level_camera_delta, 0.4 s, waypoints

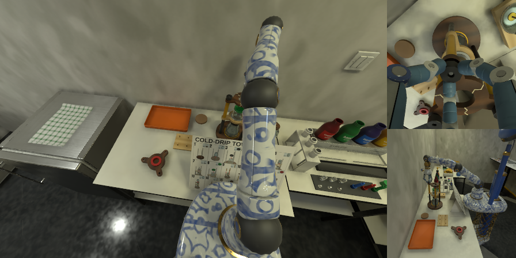R 278 454 603, -1 100 0, 30 0 -95, 20, tips 0 -16 145, 12 10 145, -20 8 146. Base. Head 8 53. Camera 774, 0 80 60, 100 0 0

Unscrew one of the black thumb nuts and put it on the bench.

R499498499501453500505t500530480i467479470m540479467 B500500500
